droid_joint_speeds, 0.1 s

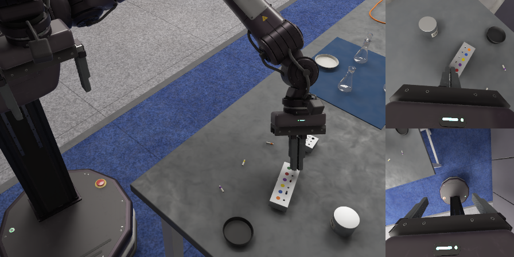R joints 148 3 -102 89 -84 58 173, 373 52 294, 0 0 -100, 0 -100 0, 110. L joints -45 120 15 79 -20 34 89, 607 468 42, 48 -31 -82, -54 -84 0, 3. Torso joints 639. Camera 896 -31 715, -56 40 -72, 58 81 0

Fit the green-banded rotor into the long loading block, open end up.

[0.00, -0.01, -0.01, -0.01, 0.00, 0.00, -0.01, 0.00, -0.09, 0.01, 0.04, -0.02, 0.05, -0.02, 0.02, 1.00, 0.000]
